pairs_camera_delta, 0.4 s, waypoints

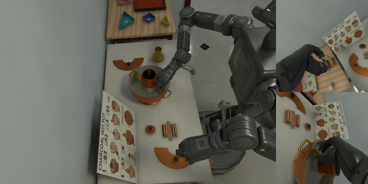R 143 -45 1269, -27 37 89, -59 67 -45, 15, tips 15 32 125, 24 62 125, 6 62 126, -10 41 62, -21 40 56. L 187 211 730, 6 56 83, 100 -6 -3, 36, tips 15 -21 124, 24 -72 126, 6 -73 125, -10 -40 65, -21 -39 59. Base. Camera 1932, -6 -57 -82

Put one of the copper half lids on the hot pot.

R: position x=+16 y=-66 z=-21 rotation rx=+0.7 ry=+1.1 rz=+1.9 grip=+22 thumb thumb_x=+0 thumb_y=-11 thumb_z=+0 index index_x=+0 index_y=+10 index_z=+0 middle middle_x=+0 middle_y=+11 middle_z=+0 ring ring_x=+0 ring_y=+0 ring_z=+3 little little_x=+0 little_y=+0 little_z=+3 | L: position x=+0 y=+0 z=+0 rotation rx=-0.1 ry=+0.0 rz=+0.0 grip=-1 thumb thumb_x=+0 thumb_y=+0 thumb_z=+0 index index_x=+0 index_y=+0 index_z=+0 middle middle_x=+0 middle_y=+0 middle_z=+0 ring ring_x=+0 ring_y=+0 ring_z=-1 little little_x=+0 little_y=+0 little_z=+0 | base forward=+0 left=+0 turn_left=+0.0
